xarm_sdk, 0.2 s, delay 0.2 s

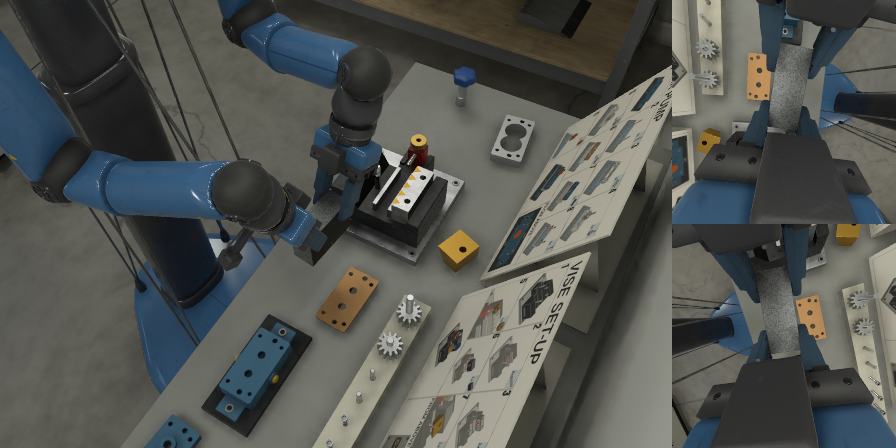R 422 -17 174, -2 41 -91, 100 3 -1, 40. L 419 53 174, 1 -41 -91, -100 -3 1, 40. Base. Camera 838 -377 973, -40 41 -82, 77 63 -6
right.set_servo_cartesian([421.5, -17.3, 174.0, -179.6, -24.1, 91.6])
right.set_gripper_position(361)
left.set_servo_cartesian([419.3, 53.5, 174.0, 179.7, -23.9, -88.1])
left.set_gripper_position(361)
base.move(0.0, 0.0, 0.0)

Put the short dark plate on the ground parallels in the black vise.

right.set_servo_cartesian([450.1, 51.8, 182.8, -180.0, -24.4, 94.6])
right.set_gripper_position(270)
left.set_servo_cartesian([444.1, 123.6, 182.8, 179.6, -23.9, -85.3])
left.set_gripper_position(7)
base.move(-0.1, -0.1, 0.0)
